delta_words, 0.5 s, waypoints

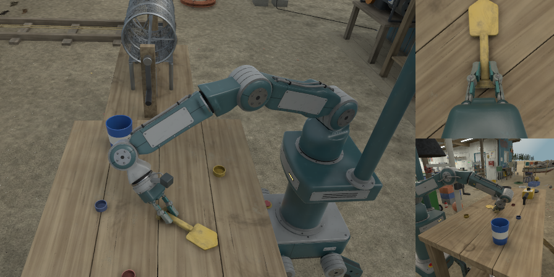R -51 713 555, 60 71 -36, -52 1 -85, 15. Base. Camera 729, 4 63 78, 100 -6 0

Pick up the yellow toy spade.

R up 26 tipaway 0 close 15 B500500500
